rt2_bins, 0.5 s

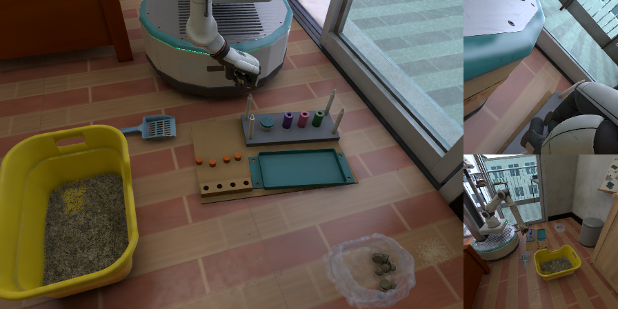R 432 43 158, 12 4 -99, -23 97 1, 0, tips 50 92 145, 29 59 90, 8 57 91, -14 53 84, -31 54 78. Base. Camera 1289 -137 895, -61 11 -78, 14 99 4

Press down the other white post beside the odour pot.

0 124 127 128 127 128 142 255 128 128 128 128 128 128 128 128 128 128 128 128 128 128 128 128 128 128
